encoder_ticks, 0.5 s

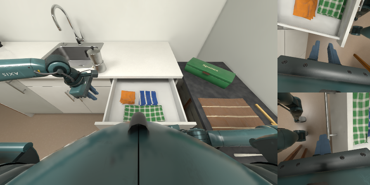R joints 45 62 -103 141 -161 54 -6, 221 -123 878, 21 39 -90, 95 13 28, 0. L joints 108 64 -120 122 -89 61 -36, 399 233 1018, 11 -21 -97, -99 0 -11, 24. Torso joints 493. Base. Head 0 52. Camera 105 0 1414, 62 0 -78, 0 -100 0
2556,2751,873,3654,220,2667,1982,0,3272,2781,681,3431,1033,2737,1636,24,493,0,0,2048,2047,2634

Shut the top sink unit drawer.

2271,2736,1123,3617,184,2684,1813,0,3273,2781,682,3431,1034,2739,1636,24,492,0,0,2048,2047,2633
